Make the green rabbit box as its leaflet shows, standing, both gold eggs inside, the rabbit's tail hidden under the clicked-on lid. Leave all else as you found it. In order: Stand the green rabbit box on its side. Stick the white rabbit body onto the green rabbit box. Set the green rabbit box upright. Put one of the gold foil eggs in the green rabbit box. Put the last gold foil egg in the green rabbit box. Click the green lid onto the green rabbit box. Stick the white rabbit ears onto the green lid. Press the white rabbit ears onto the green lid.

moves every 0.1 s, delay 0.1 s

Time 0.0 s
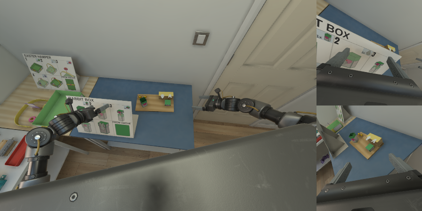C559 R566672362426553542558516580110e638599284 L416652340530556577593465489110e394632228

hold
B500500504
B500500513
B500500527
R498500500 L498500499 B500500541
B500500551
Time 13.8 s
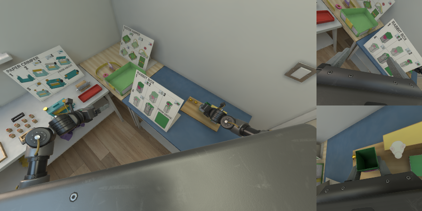C559 R591700368500570571568553449044e623621271 L416652340530556577593465489110e394632228

R497501497502537535500
R497501497502536534500
R497502497502536534500
R497503497502536534500
R497504498502536535500
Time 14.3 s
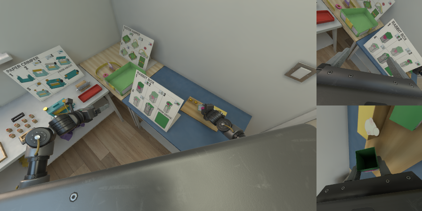C559 R589701367503569572484572432044e612630261 L416652340530556577593465489110e394632228

R497505498502536535500e464520483
R496506499502536535500e462519486
R496507498503536535500e462516489
R497507499503536535500e461513492
R497509499502535535500
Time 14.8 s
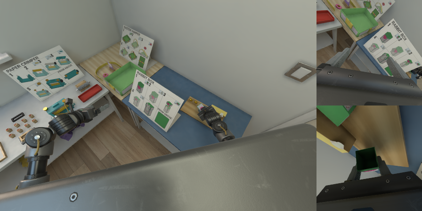C559 R588704366506569572412538471044e593639254 L416652340530556577593465489110e394632228

R497510500502531531500
R497511501502526525500
R498512501501517517500
R499511500501508509500
R500508499
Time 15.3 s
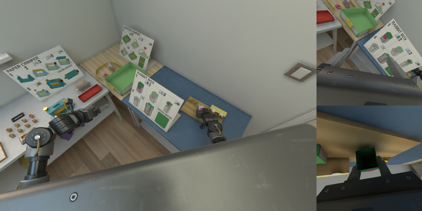C559 R587710366506570571400500509044e580642255 L416652340530556577593465489110e394632228

R500506500500501501500
hold
R500501500500500500517
hold
hold
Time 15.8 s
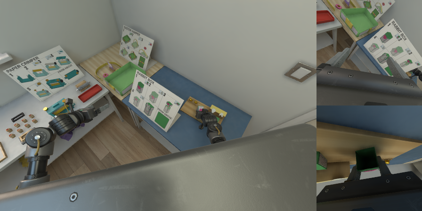C559 R586712366506570571400499510047e580642255 L416652340530556577593465489110e394632228

hold
hold
hold
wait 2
R500495496
R499489490
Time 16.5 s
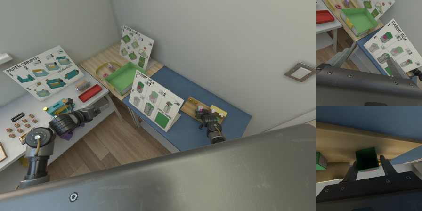C559 R586711365506570571400499510061e580642254 L416652340530556577593465489110e394632227

R498480482500500499500
R499473476500499497500
R502471476499495490500
R507473481498491482500
R512478489496486470500
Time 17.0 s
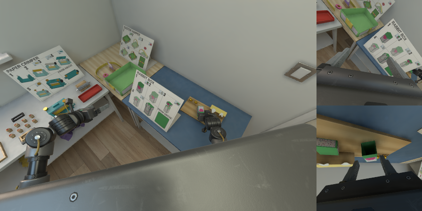C559 R587698355511570571401513503061e583641241 L416652340530556577593465489110e394632228

R516485495494483461500
R518492497493481457500
R518496497491482456460
R518500497490484457460
R516502498490486460460
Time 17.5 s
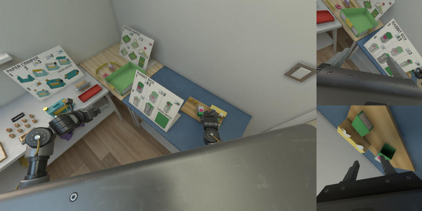C559 R596694353538561570438573470053e590640244 L416652340530556577593465489110e394632228

R512503499491490469465
R508503500494494479500
R504502500497497489500
hold
hold
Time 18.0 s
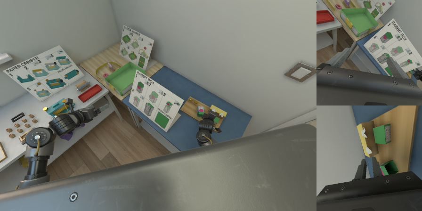C559 R599695352549553569469585457018e589640249 L416652340530556577593465489110e394632228

hold
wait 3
R502503501503500498500
R505507502507501495500
R508511503511501492500
R509513504513501490500
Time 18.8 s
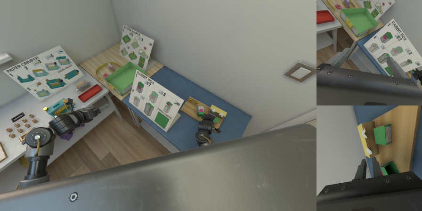C559 R601697353552546572473589463018e586641251 L416652340530556577593465489110e394632228

R509512506510500492500
R508508507506500495500
R508505508
R507504508
R506503507
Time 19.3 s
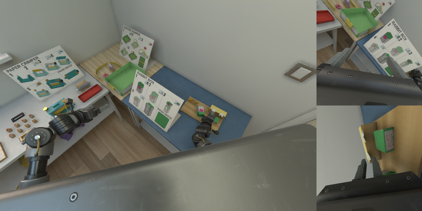C559 R605701357556530577482595475018e581642258 L416652340530556577593465489110e394632228

R504502505
R502501503
hold
hold
R500500499500500500482
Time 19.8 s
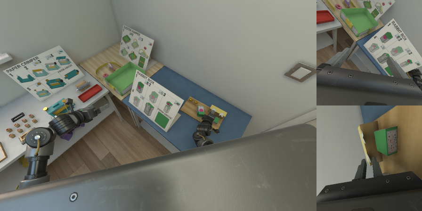C559 R607702359556531577482595475018e581642260 L416652340530556577593465489110e394632228

hold
R500500500
hold
hold
hold
hold
